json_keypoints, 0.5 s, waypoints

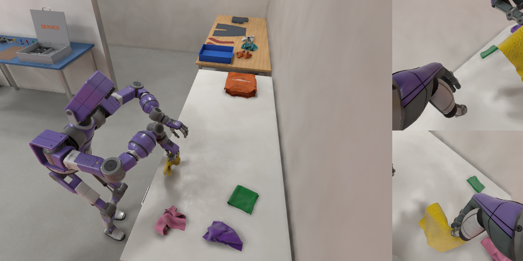R 541 97 967, -18 -2 -98, 98 10 -18, 0, tips 14 36 125, 21 49 125, 8 52 126, -13 47 122. L 525 317 932, 42 6 -91, -91 3 -42, 40, tips 15 -20 124, 21 -75 125, 4 -74 125, -12 -75 122. Base. Camera 934 -726 1956, -21 72 -66, 95 30 2
{"right": {"points": [562.5, 99.6, 1084.6, 531.4, 96.2, 968.4, 550.9, 98.2, 964.8], "thumb": [14.1, 35.5, 124.8], "index": [20.9, 48.6, 125.1], "middle": [7.5, 51.8, 126.4], "ring": [-12.8, 47.3, 121.9]}, "left": {"points": [475.3, 309.6, 1040.8, 498.0, 318.0, 919.6, 552.4, 316.3, 944.4], "thumb": [15.0, -19.5, 124.3], "index": [21.3, -74.6, 124.9], "middle": [4.1, -74.1, 125.2], "ring": [-12.3, -74.8, 121.6]}, "base": [0.0, 0.0, 0.000]}

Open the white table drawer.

{"right": {"points": [561.9, 98.9, 1085.0, 530.9, 95.6, 968.7, 550.5, 97.6, 965.2], "thumb": [19.9, 74.2, 105.2], "index": [18.5, 27.1, 113.9], "middle": [4.7, 38.4, 119.0], "ring": [-12.8, 48.0, 121.8]}, "left": {"points": [474.3, 309.1, 1041.9, 496.4, 317.4, 920.4, 551.4, 315.4, 945.3], "thumb": [15.2, -18.9, 124.3], "middle": [4.1, -74.2, 125.1], "ring": [-12.3, -74.9, 121.6]}, "base": [-120.4, -62.8, 0.079]}
